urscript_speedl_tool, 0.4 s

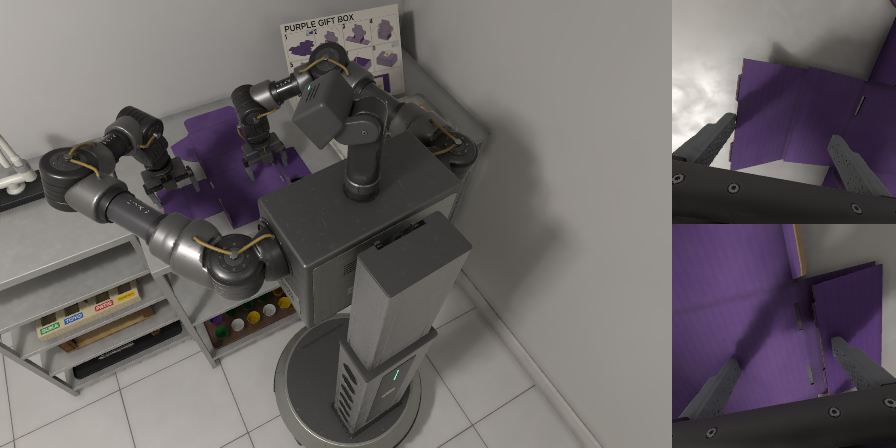R -185 1070 959, 10 99 6, 87 -11 48, 103. L -433 1036 821, 8 100 5, 87 -10 48, 105. Base. Camera 1091, 2 82 57, 100 -3 0

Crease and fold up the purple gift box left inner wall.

speedl(in_tool([0.000, 0.000, 0.000, 0.00, 0.00, 0.00]), a=5) # right
rq_move(14) # right
speedl(in_tool([0.002, 0.122, -0.064, -0.33, -0.02, 0.01]), a=5) # left
rq_move(14) # left
set_base([0.000, 0.000, 0.000])
